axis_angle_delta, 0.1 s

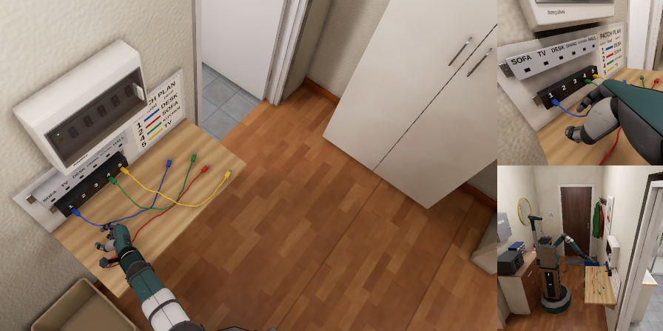R 17 -677 156, 48 -65 -59, -81 -59 0, 21, tips 15 22 124, 15 72 126, 6 43 74. Base. Camera 40 -163 1373, -41 -28 -87, -70 70 11

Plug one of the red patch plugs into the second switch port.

position: 0.0 0.0 0.0; rotation: 0.41 0.12 -0.91 0.1; thumb: 0.0 0.0 0.0; index: 0.0 0.0 0.0; middle: 0.0 0.0 0.0
base: -6.6 -0.3 5.3
